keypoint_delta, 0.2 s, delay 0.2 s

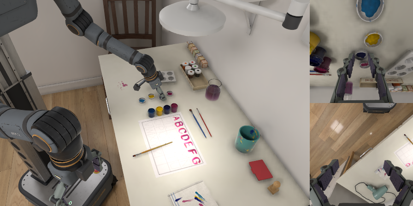R -174 563 267, 0 100 0, 48 0 88, 106. L 37 815 876, 35 93 14, -36 0 93, 36. Camera 838, 0 71 71, 100 0 0

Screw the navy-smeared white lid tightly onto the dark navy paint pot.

R508509504527503542474496478 L503481504500503478487502507
